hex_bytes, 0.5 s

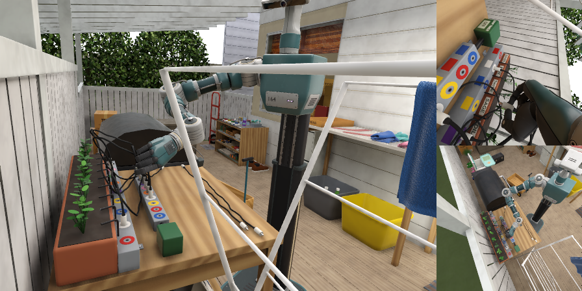R -225 275 728, -87 48 -9, 8 -3 -100, 2, tips 19 34 106, 18 58 108, 7 45 63, -10 42 56, -22 42 51. Base. Camera 421, 2 25 97, 100 -6 0

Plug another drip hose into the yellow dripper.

8197EC9A57E87A27A5FFF8008008008007EB7FA80080080080680E7FB800800800800800800
